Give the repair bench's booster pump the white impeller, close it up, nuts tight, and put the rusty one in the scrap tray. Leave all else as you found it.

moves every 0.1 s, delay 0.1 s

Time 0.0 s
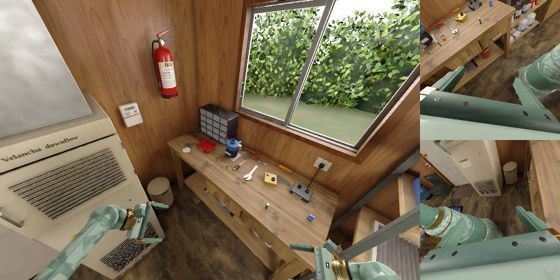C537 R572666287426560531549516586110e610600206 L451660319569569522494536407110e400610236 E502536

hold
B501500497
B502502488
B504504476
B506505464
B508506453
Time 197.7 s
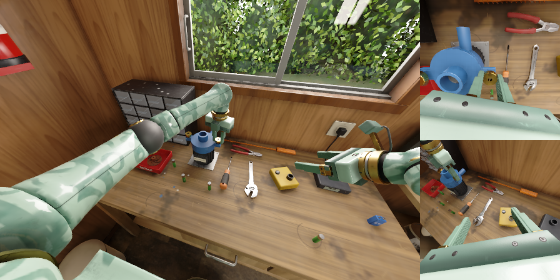C542 R575584322466565568590500544090e634560225 L509608372499600500587501450028e457561322 E517541

L501500499500506500500
L502500499500511499500
L502500499500510499500
hold
hold
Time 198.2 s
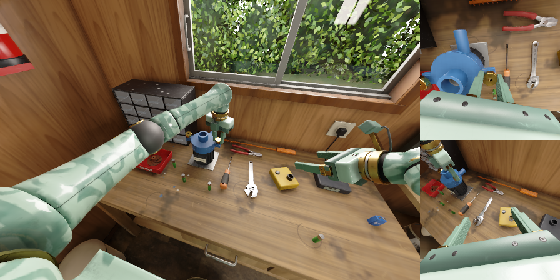C542 R575584322466565568590500544090e634560225 L509608372500600500582500443028e458561322 E517541

L501499499500503500523
hold
hold
hold
L499498500
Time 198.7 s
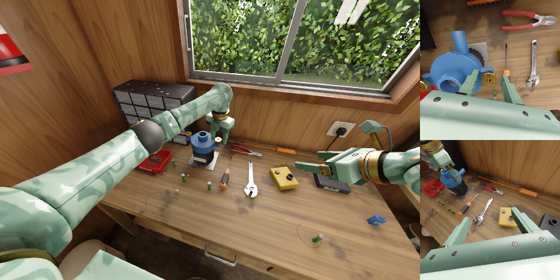C542 R575584322466565568590500544090e633560225 L509608372500600500581500441051e458561322 E517541

L499487500
L498475499
L490467496
L481465493502500499511
L474469492507499494500
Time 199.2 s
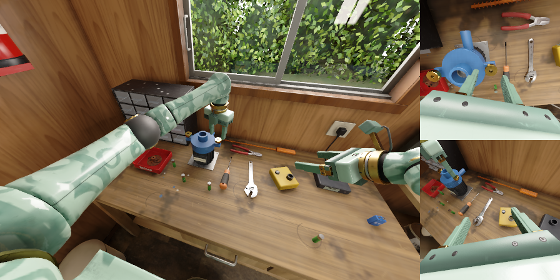C542 R575584322466565568590500544090e633560225 L505596370501600502581501441061e451557323 E517541

L472474493513500489510
L473480493516500487500
L476482493517500487509
L478483493517500487500
L478483494518500486509
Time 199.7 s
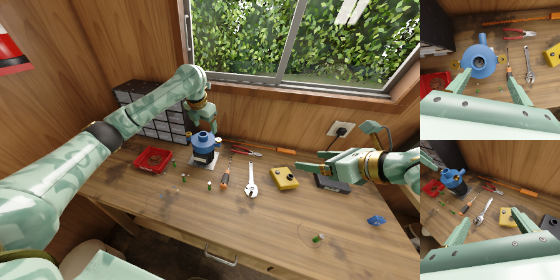C542 R575584322466565568590500544090e633560225 L493585367521593529581500441080e423563320 E517541

L477484494518500486500
L476484494518500487500
L476484492517500487500
L476485491515500488500
L480488491513500490500
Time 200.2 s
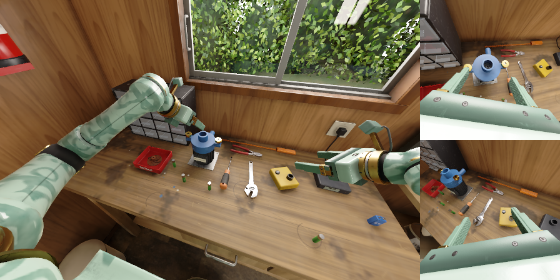C542 R575584322466565568590500544090e634560225 L480577363541572556581500441089e400571306 E517541

L485491493509500493500
L492495495505500496500
hold
hold
hold
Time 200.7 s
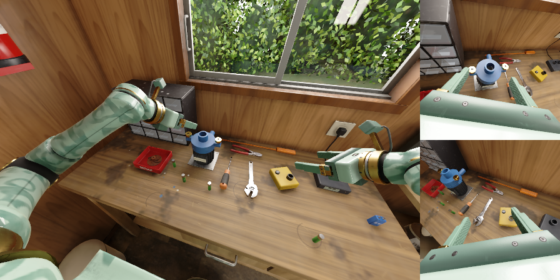C542 R575584322466565568590500544090e634560225 L476574361545564562581500441089e393572300 E517541

hold
hold
hold
hold
hold
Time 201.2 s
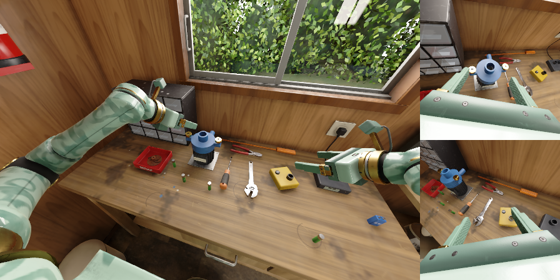C542 R575584322466565568590500544090e634560226 L476574361545564562581500441089e393572300 E517541

hold
hold
hold
hold
hold
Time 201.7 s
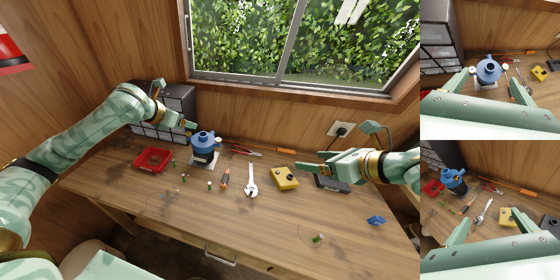C542 R575584322466565568590500544090e634560226 L476574361545564562581500441089e393572300 E517541

done
